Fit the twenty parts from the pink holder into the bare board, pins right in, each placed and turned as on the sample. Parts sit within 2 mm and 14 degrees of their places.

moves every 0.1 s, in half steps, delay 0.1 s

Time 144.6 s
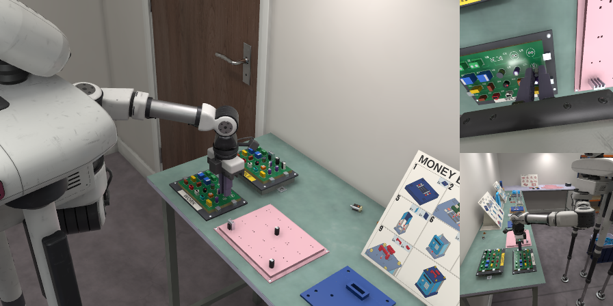C533 R499734563499600500558500418009e411659555

hold
hold
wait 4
R500506500
R500512500500502500500
R500514500
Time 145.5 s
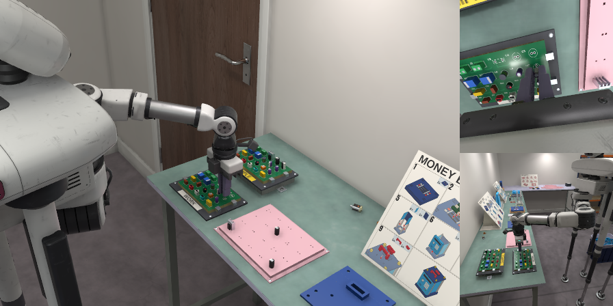C533 R499735564499600500557500418009e411660555

R500512500
R500510500
R500512500
hold
hold
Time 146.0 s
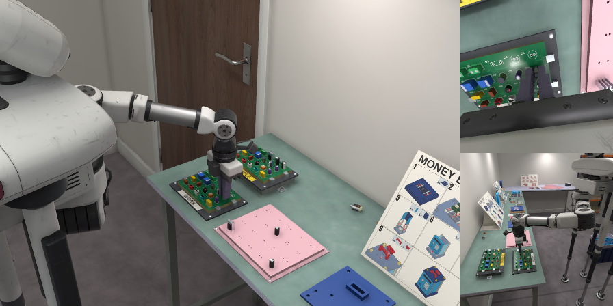C533 R499737564500600500556501417009e411661555

R500504500
R500498500
R500496500500498500500
R501496498
R501502498
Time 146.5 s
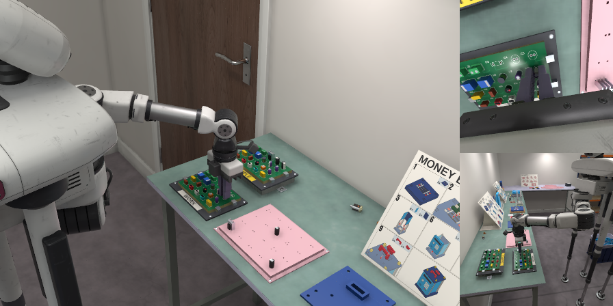C533 R499736564499600500557500418009e411660555

R500506500
R500510500
R500512500
hold
hold
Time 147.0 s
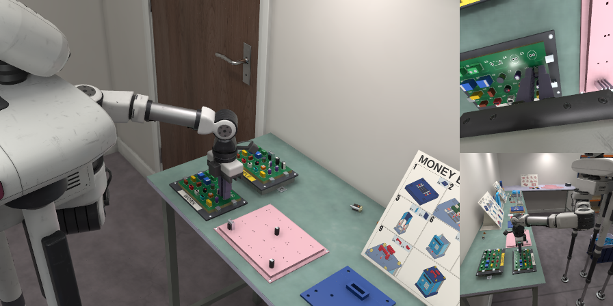C533 R499737564500600501557501418009e412661555

R500504500
R500498500
R497496501
R497496503
R497502503
R499506502
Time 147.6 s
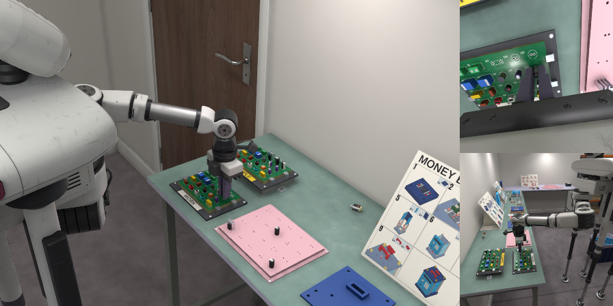C533 R499736564500600500557500418009e411660555

R500510500
R500510500
R500512500
hold
hold
R500504500
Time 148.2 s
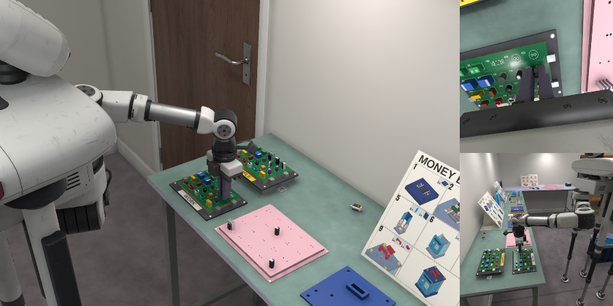C533 R499737564500600500557501418009e411661555

R500496500
R503496499
hold
R503502499
R500506500
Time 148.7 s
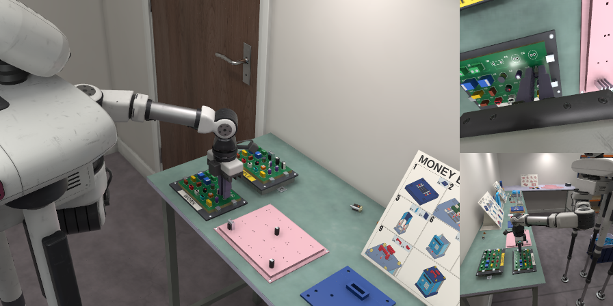C533 R499736564499600500557501418009e411660555

R500510500
R500510500
hold
R500512500
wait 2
R500504500
R500496500
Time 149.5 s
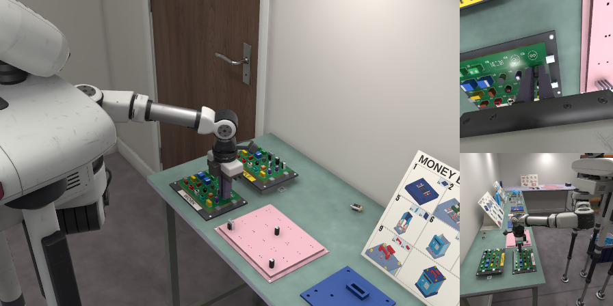C533 R499737564500600500557501418009e412660555

R498496499
R496496499
R496502499
R500506500
R500510500
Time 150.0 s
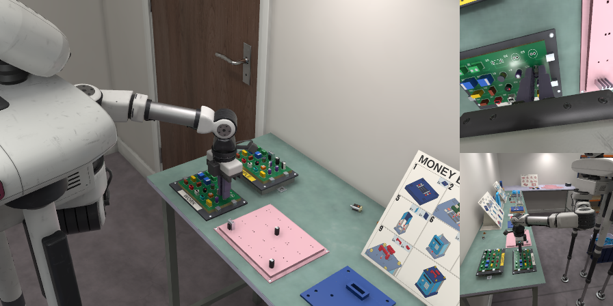C533 R499737564499600500557500418009e411660555

R500510500
R500512500
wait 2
R500504500
R500498500
R500496500
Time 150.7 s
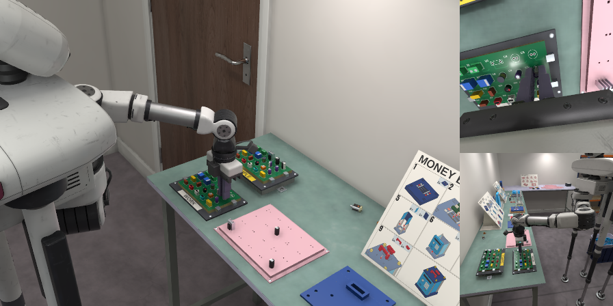C533 R499737564500600500557501418009e411660555

hold
R502500501
R502506501
R500510500
R500510500
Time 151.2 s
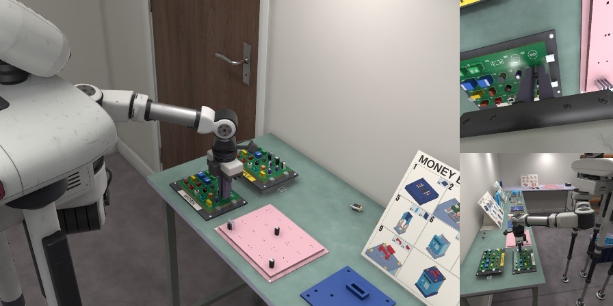C533 R499737564499600500557500418009e411660555

R500512500
hold
hold
R498504499
R498498499
R500496500
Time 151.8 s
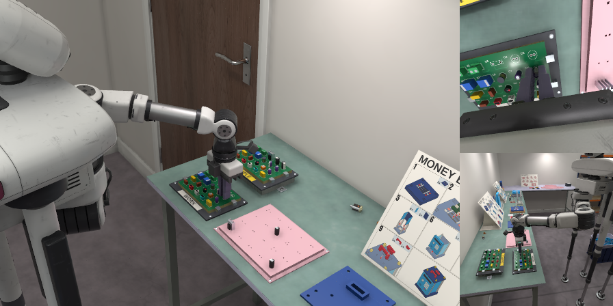C533 R499737564500600500557500418009e411660555

R500496500500502500500
hold
hold
hold
R500500500500486500500
R500500500500470500500e502506501
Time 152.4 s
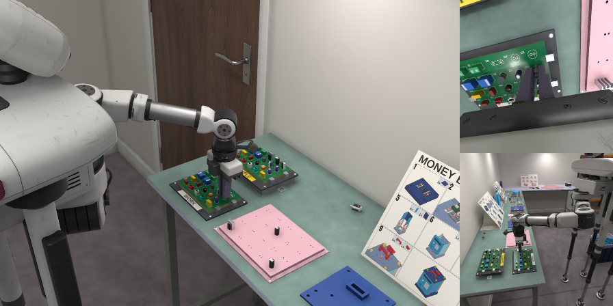C533 R499736564500600500557500418009e411660555

R500498500500450500500
R500498500500440500500
R502496501500452500500
R502500501500472500500
R500500500500488500500
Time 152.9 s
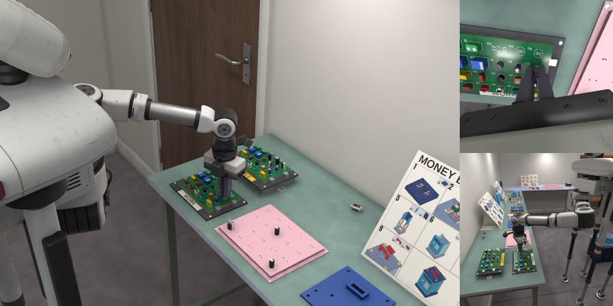C533 R499736564500600500584501446009e411660555

hold
hold
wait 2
R500502500
R500504500
R500506500500498500500
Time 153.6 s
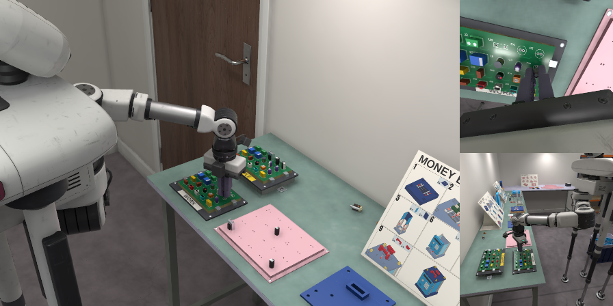C533 R499736564500600500586501449009e411660555

R500508500
R500510500
R500510500
R500508500
hold
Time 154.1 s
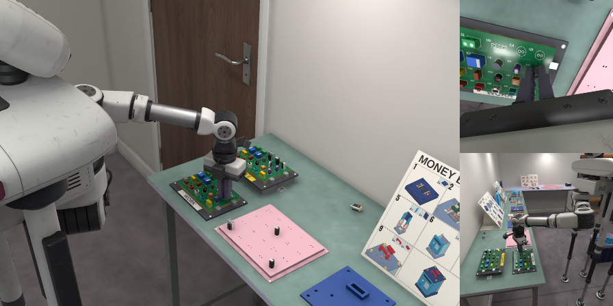C533 R499738564499600500587501450009e412661555

hold
R500502500500500500510
R500502500500500500505
hold
hold
hold
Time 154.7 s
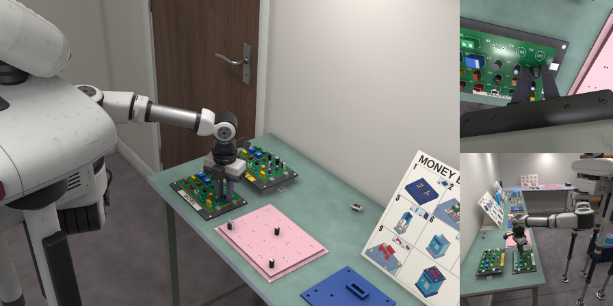C533 R499738564500600500587501450019e411661555

hold
R500494500
R500486500
R500474500
R501468498
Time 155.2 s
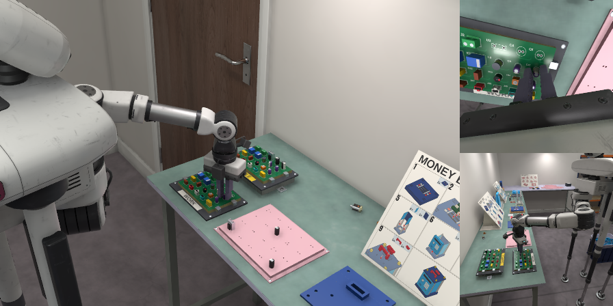C533 R499736564500600500587501450014e411659555

R510472488500504500509
R528484471498510499500
R550496448500518500500
R569500427500526500500
R582500412500530500500
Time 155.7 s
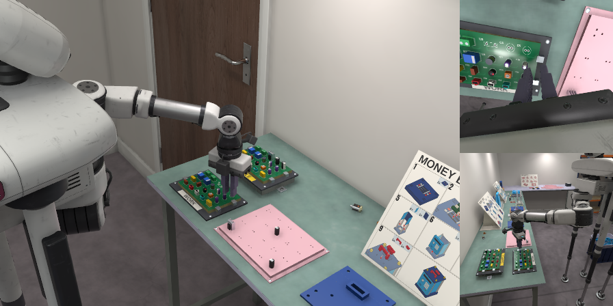C533 R506732556500600500582500442023e419657556

R588500408500532500500
R585502409500530500500
R581500414500530500500
R569500425500526500500
R554500441500520500500
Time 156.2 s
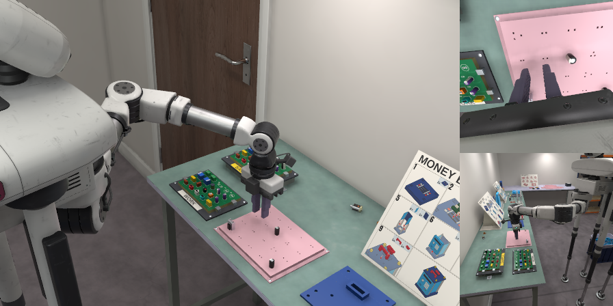C533 R528732534499600501563501423023e444658554

R535504461500512500500
R519506479498506499500
R509506492
R503502499501502498500
hold
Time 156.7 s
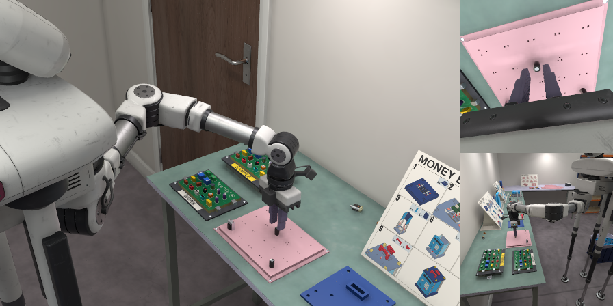C533 R534733527499600500557500418023e450659553

R500500500500500500500
hold
hold
hold
hold
R500516500
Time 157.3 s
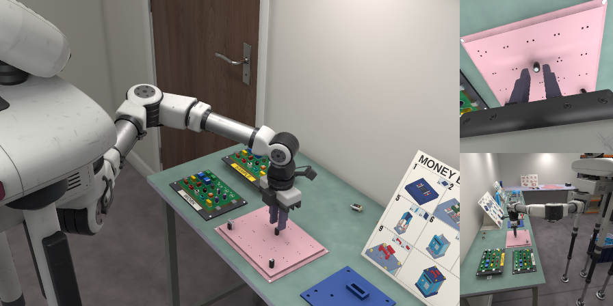C533 R534733527499600500557501418023e450659553

R500530500e501522503
R500530500
R500518500
R500508500
hold
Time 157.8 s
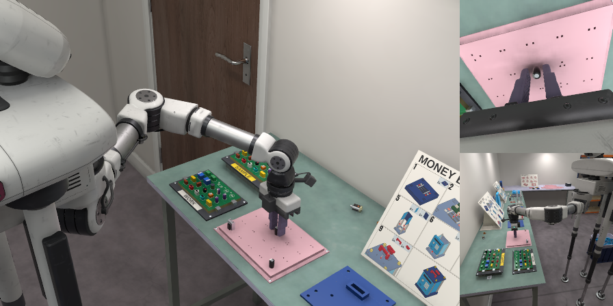C533 R534738527499600500557501418023e450663553

hold
R500500500500500500477
hold
hold
hold
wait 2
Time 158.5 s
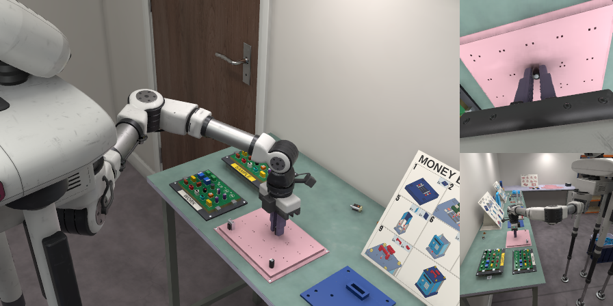C533 R534738527499600500557501418012e450663553

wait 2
R500490500
R497480501
R489464513
R478458529
R462464555
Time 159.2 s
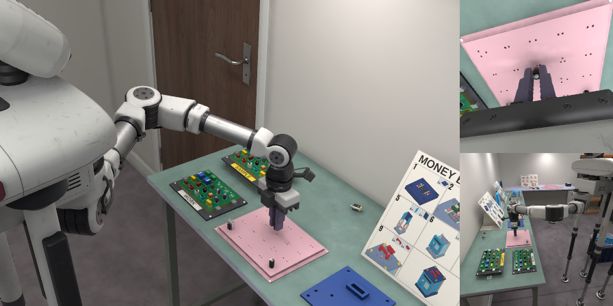C533 R532732529500600500557500418012e447659554

R444478577
R433490594
R430496597
R429498599
R430500597
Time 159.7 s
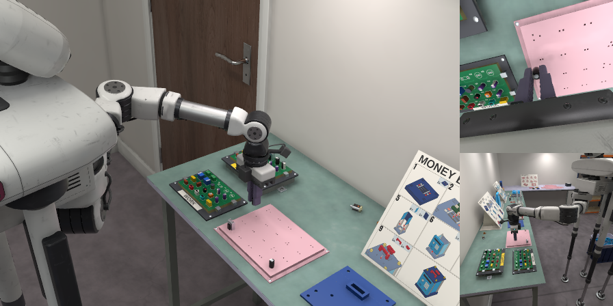C533 R516729552500600500557500418011e427658556

R433508594
R440516586
R451520570
R463520551
R478516531
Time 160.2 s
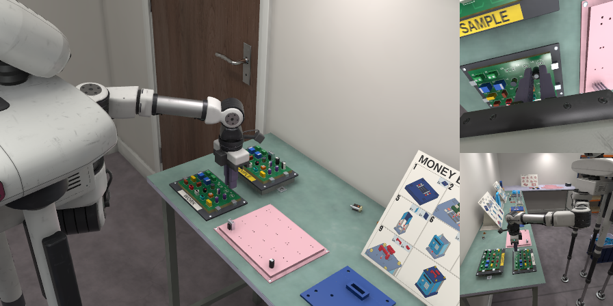C533 R502732571499600500557500418012e414660556

R489510515
R496504505
R499502502
hold
hold
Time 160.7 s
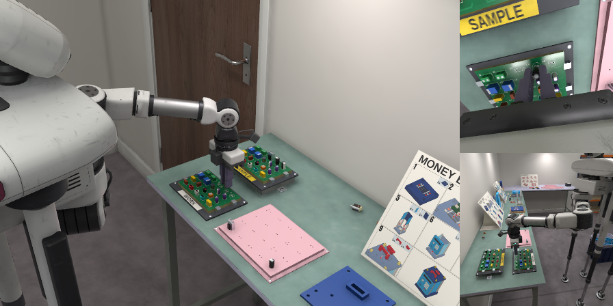C533 R500734574499600500557500418012e413661556

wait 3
R500500500500514500500
R500502500500532500500
R500504500500552500500
R501506498500560500500
R501506498500550500500
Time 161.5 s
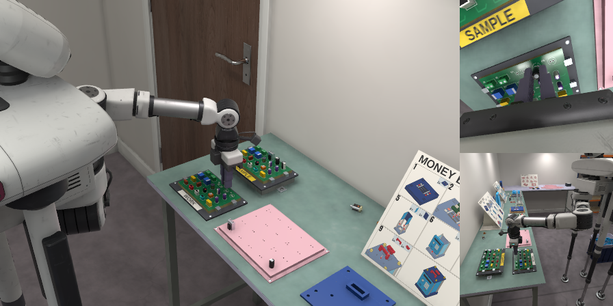C533 R500734574499600500534500406012e413662556

R500504500500530500500
hold
R500500500500504500500
hold
hold
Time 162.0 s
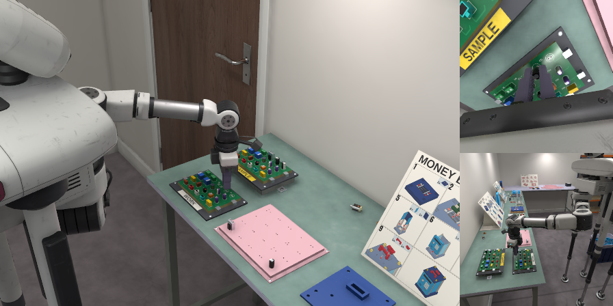C533 R500735573499600500515500401012e413662556

hold
R500502500
R500504500500498500500
R500508500
R500508500
R500510500
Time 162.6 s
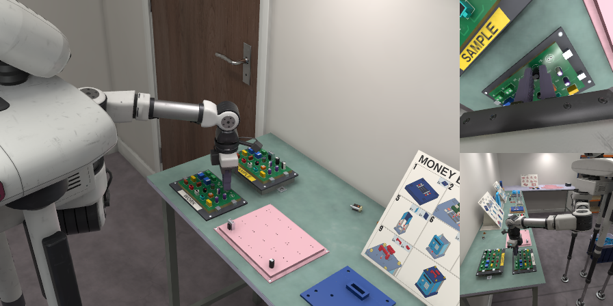C533 R500736573499600500516500401012e414663556

R500510500
hold
hold
R500502500500500500510
R500502500500500500505
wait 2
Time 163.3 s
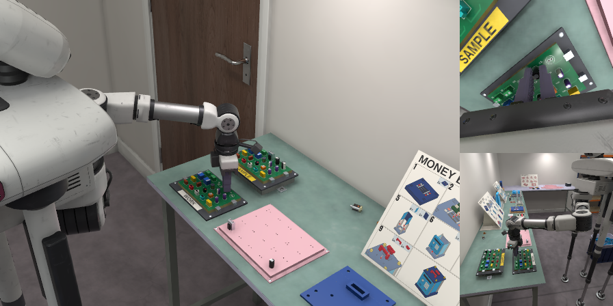C533 R500737573499600500516500401016e414663556

hold
hold
R500498500
R500490500
R500480500
R500472500
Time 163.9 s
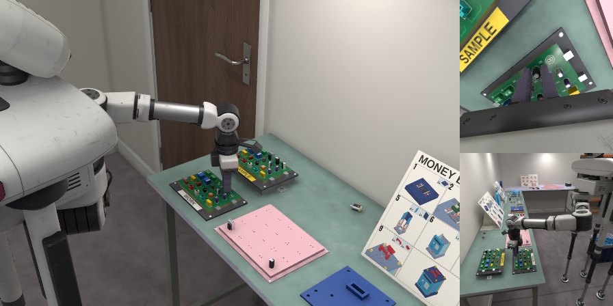C533 R500736573499600500516500401017e413662556

R501470498500500500506
R505480483498498499500
R514492461498494499500
R528500425500488500500e516502503
R539502395502482501500e532498504
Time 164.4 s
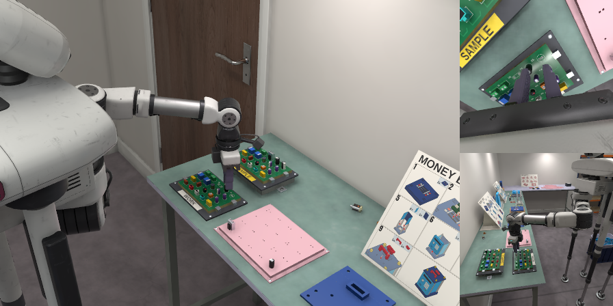C533 R503732566500600500520500402023e415660556

R546502374500478500500
R548502368500478500500
R548500366500478500500
R548500366500478500500
R549500364498478499500
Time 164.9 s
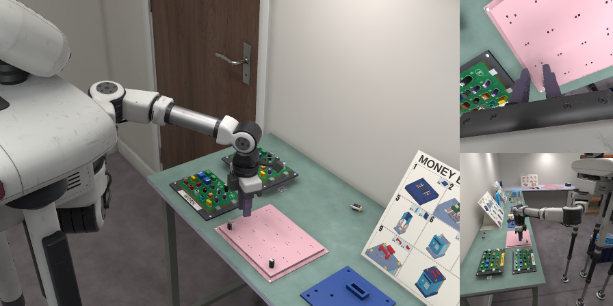C533 R516732533500600501538501408023e430658556

R548500366498478499500
R548500373500478500500
R543500383500480500500
R534502406498484499500e578506478
R526502431498488499500e558510483
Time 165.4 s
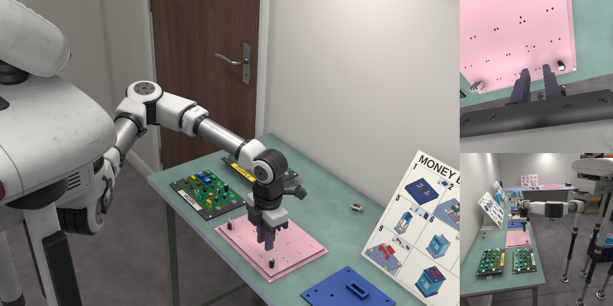C533 R527732502500600501554501416023e454657552

R517504459
R508504480500496500500
R502504492
R501502498
hold
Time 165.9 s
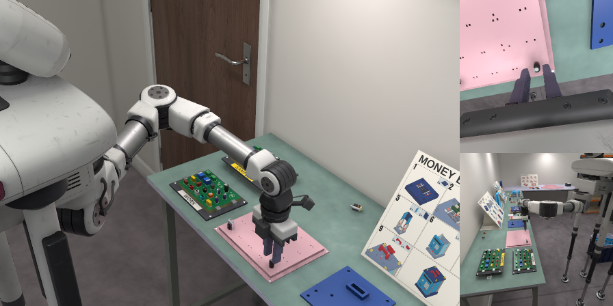C533 R529733496500600501557501418023e459658550

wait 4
R500516500
R500530500
R500530500
R500520500
hold
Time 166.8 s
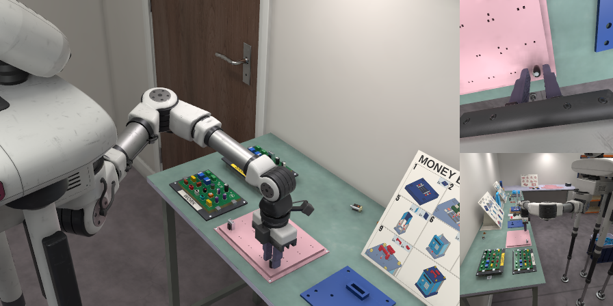C533 R529737496500600501557501418023e460661550

hold
R500500500
R500500500500500500477
hold
hold
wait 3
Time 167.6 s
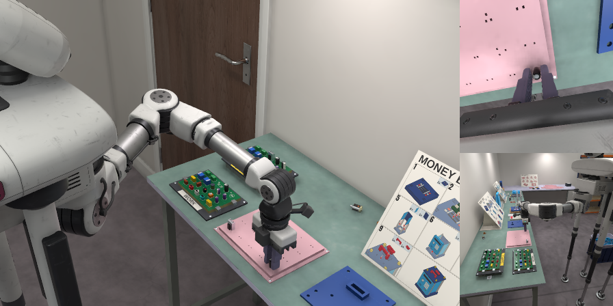C533 R529738496500600501557501418012e460661550

hold
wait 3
R500490500
R499480502500502500500
R495464511500516500500
R490458526500534500500
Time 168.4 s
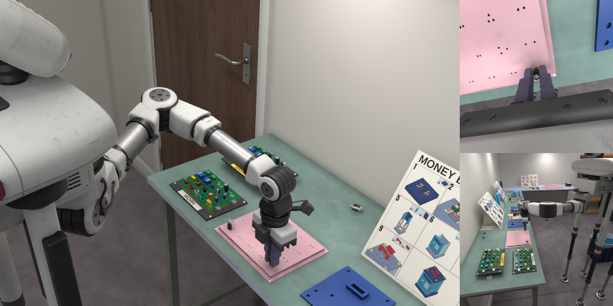C533 R529734497500600501553501415012e459659550

R482464551500564500500
R475478572500590500500
R471490585499606502500
R469496591499614502500
R469500591500616500500
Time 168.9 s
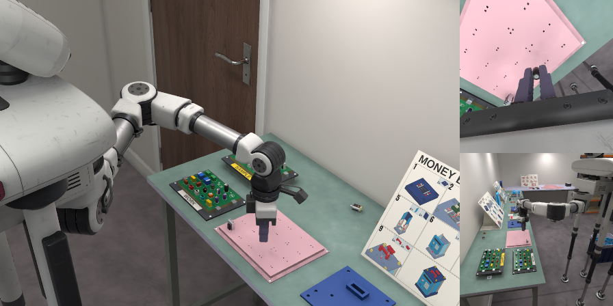C533 R523729515499600500480500402012e443658555

R469502593500616500500
R469500591500618500500
R469500591500618500500
R469500591500618500500
R469500593500618500500
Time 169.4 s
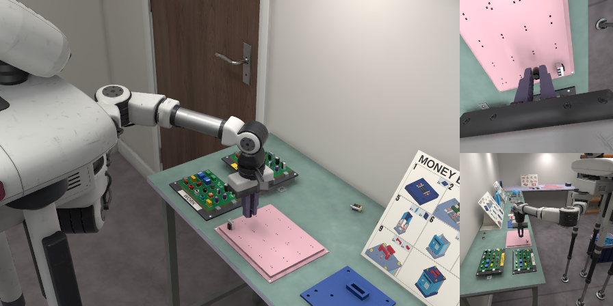C533 R515729538500600500406500467012e427662557

R469500591500618500500
R469500591502616501500
R471508587502610501500
R473514580500602500500
R478520564500584500500
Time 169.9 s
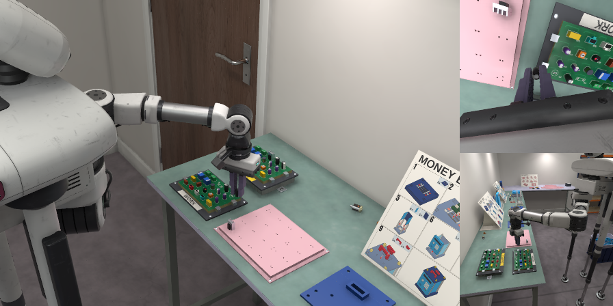C533 R507730560499600500420499560012e418665557

R484520550501562498500
R491516529502538501500
R496510513502520501500
R499504504
R499502502
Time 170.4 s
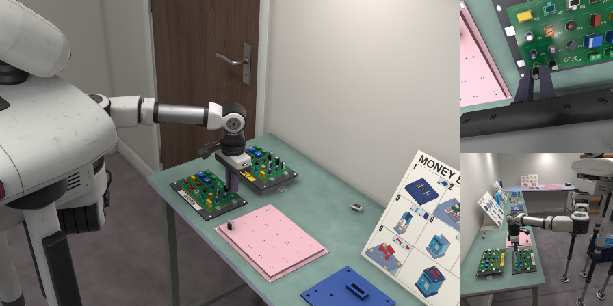C533 R504734567499600500443499582012e416667557

hold
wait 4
R500506500
R500512500500502500500
R500514500
R500512500
